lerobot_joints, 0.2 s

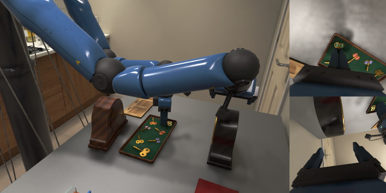R joints 17 44 63 51 -99 -74, 708 -224 213, 26 72 -64, -94 35 1, 94. L joints -34 28 72 0 -99 -148, 512 -75 18, 0 0 -100, -3 -100 0, 6. Torso joints 717. Base. Camera 471 -820 493, -5 90 -44, 100 5 0
{"right_j1.pos": 16.6, "right_j2.pos": 44.2, "right_j3.pos": 63.3, "right_j4.pos": 50.7, "right_j5.pos": -98.5, "right_j6.pos": -73.9, "right_grip.pos": 100, "left_j1.pos": -34.0, "left_j2.pos": 27.7, "left_j3.pos": 71.7, "left_j4.pos": -0.2, "left_j5.pos": -99.3, "left_j6.pos": -147.7, "left_grip.pos": 7, "t1.pos": 716.8, "forward.pos": 0.0, "left.pos": 0.0, "turn_left.pos": 0.0}

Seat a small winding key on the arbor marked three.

{"right_j1.pos": 16.6, "right_j2.pos": 44.2, "right_j3.pos": 63.4, "right_j4.pos": 50.7, "right_j5.pos": -98.6, "right_j6.pos": -73.9, "right_grip.pos": 100, "left_j1.pos": -34.3, "left_j2.pos": 27.8, "left_j3.pos": 72.8, "left_j4.pos": -0.2, "left_j5.pos": -100.6, "left_j6.pos": -139.4, "left_grip.pos": 0, "t1.pos": 716.8, "forward.pos": 0.1, "left.pos": -0.1, "turn_left.pos": 0.0}
